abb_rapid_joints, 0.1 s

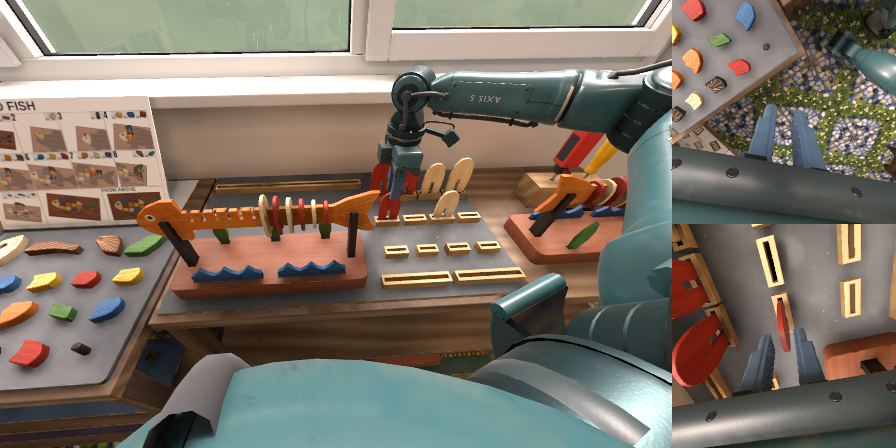R joints 110 62 -112 100 -81 85 -34, 459 -333 836, 0 0 -100, -94 35 1, 22. L joints 115 70 -83 117 113 -113 -15, 343 311 990, 1 1 -100, -92 -39 -1, 17. Torso joints 243. Base. Head -24 45. Camera 104 -33 1173, 65 -29 -71, -41 -91 0
T_ROB_R: MoveAbsJ [110.4,61.7,-111.9,99.7,-80.8,84.8,-33.8], vmax, fine, tool0;
T_ROB_R: g_MoveTo 21.6;
T_ROB_L: MoveAbsJ [115.2,70.2,-82.6,117.2,112.6,-113.2,-15.0], vmax, fine, tool0;
T_ROB_L: g_MoveTo 17.0;
Set_torso [243.1];
Set_base [0.0,0.0,0.0];
Set_head [-24.0,44.9];

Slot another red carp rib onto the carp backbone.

T_ROB_R: MoveAbsJ [108.3,61.8,-112.6,100.4,-82.7,82.2,-33.2], vmax, fine, tool0;
T_ROB_R: g_MoveTo 16.7;
Set_head [-23.9,44.9];
